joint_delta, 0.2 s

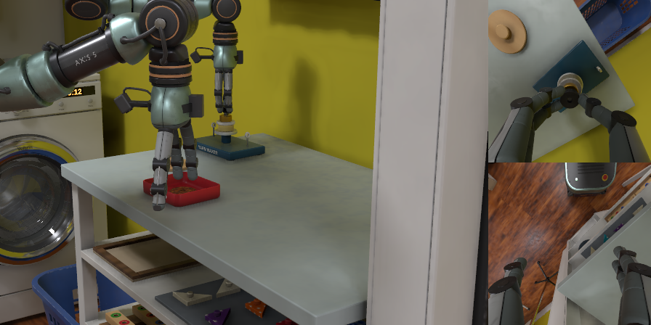R joints 22 -7 93 -7 -114 -90, 518 -194 159, 0 0 -100, 0 100 0, 126, tips 0 -75 146, 12 74 147, -12 74 147. L joints 12 51 68 50 -87 -103, 436 602 114, 0 -1 -100, -7 100 -1, 18, tips 0 20 145, 12 -14 146, -12 -16 146. Torso joints 826. Base. Camera 816 -1285 503, -17 95 -27, 98 17 0

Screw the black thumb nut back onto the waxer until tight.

R500500500500500500500 L499501503499501222485t500479491i500516493m500519492 B500500500
